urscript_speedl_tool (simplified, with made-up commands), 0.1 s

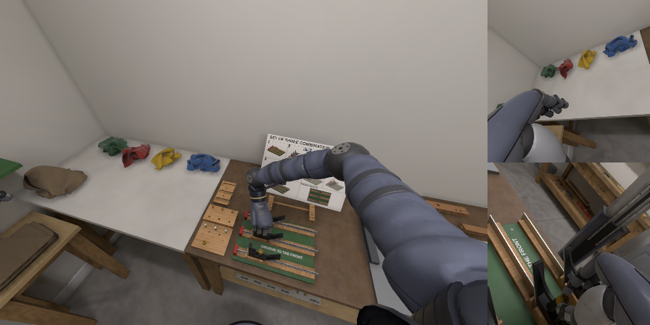R 82 665 330, 2 100 -7, 19 -7 -98, 2, tips 15 34 125, 16 58 125, 7 44 72, -10 40 64, -21 39 57. L -437 267 141, 0 100 0, 24 0 -97, 96, tips 15 12 123, 21 -106 124, 4 -106 125, -13 -107 122, -28 -104 102. Base. Camera 746, 0 68 74, 100 0 0

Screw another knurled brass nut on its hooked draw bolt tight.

right: speedl(in_tool([-0.002, 0.006, 0.003, -0.01, -0.08, 1.09]), a=5)
right: rq_move(255)
right: set_thumb([0.000, 0.000, 0.000])
right: set_index([0.000, 0.000, 0.000])
right: set_middle([0.000, 0.000, -0.011])
right: set_ring([0.000, 0.000, -0.012])
right: set_little([0.000, 0.000, 0.000])
left: speedl(in_tool([0.000, 0.000, 0.000, 0.00, 0.00, 0.00]), a=5)
left: rq_move(0)
left: set_thumb([0.000, 0.000, 0.000])
left: set_index([0.000, 0.000, 0.000])
left: set_middle([0.000, 0.000, 0.000])
left: set_ring([0.000, 0.000, 0.000])
left: set_little([0.000, 0.000, 0.000])
set_base([0.000, 0.000, 0.00])
